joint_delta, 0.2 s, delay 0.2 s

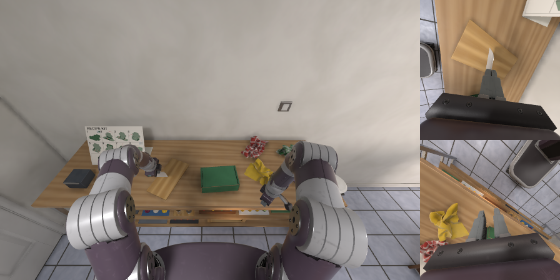R joints 18 20 56 89 5 11 -68, 379 -286 1031, 6 0 -100, -71 70 -5, 20. L joints 17 31 58 57 21 14 -125, 550 316 1051, 37 2 -93, 93 1 37, 0. Torso joints 933. Base. Camera 26 1 1814, 72 0 -69, 0 -100 0

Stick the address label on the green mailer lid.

R500500500499501500499500 L332556373667525313641499 B500500500
